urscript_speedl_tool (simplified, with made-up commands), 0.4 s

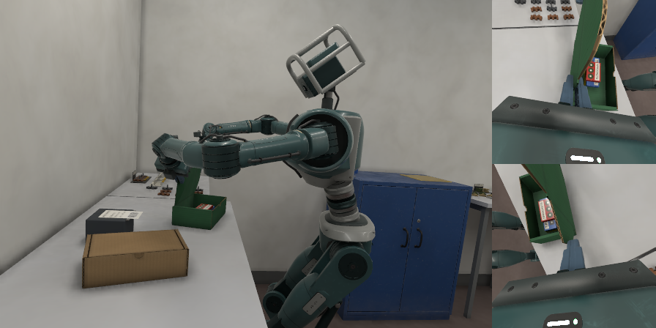R -193 215 1377, -10 82 -57, -98 1 19, 0. L -223 216 1121, 9 63 77, 98 9 -19, 6. Base. Camera 379, 1 12 99, 100 -8 0

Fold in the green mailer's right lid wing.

right: speedl(in_tool([0.066, -0.106, 0.055, 0.00, 0.00, 0.00]), a=5)
right: rq_move(254)
left: speedl(in_tool([0.000, 0.000, 0.000, 0.00, 0.00, 0.00]), a=5)
left: rq_move(254)
set_base([0.000, 0.000, 0.000])
